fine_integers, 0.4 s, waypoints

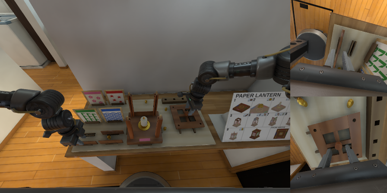R 521 -279 93, 0 0 -100, 100 7 0, 44. L 339 329 82, 0 0 -100, 100 5 0, 24. Base. Head 0 48. Camera 129 -8 657, 67 0 -74, 0 -100 -1
52061,-27932,9320,-21383,-22992,-45,4440,33937,32869,8180,-21676,-22728,52,2381,0,0,0,2,8362

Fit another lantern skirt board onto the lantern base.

52082,-27926,9312,-21381,-22992,-43,4441,33936,32854,5226,-21674,-22733,50,2381,9,0,-5,0,8361
